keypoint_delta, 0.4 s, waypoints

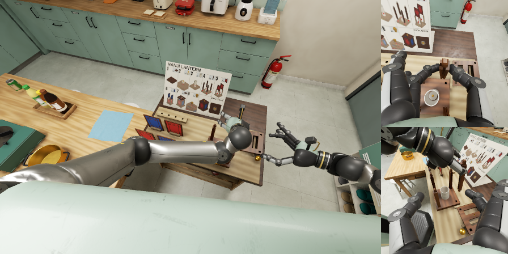R 313 546 249, -78 37 50, 53 -2 85, 85, tips 0 -52 145, 23 100 131, 0 50 147, -23 100 131. L 217 591 397, 24 65 72, 95 -1 -31, 12, tips 0 15 144, 23 -80 145, 0 -15 145, -23 -80 145. Base. Head 6 58. Camera 850, 0 85 52, 100 0 0

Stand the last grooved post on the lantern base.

R500500500497499496502499504t500499500i500502498m500500500r500502498 L519551477486502502508502495t500487495i500500500m500520491r500500500 B500500500
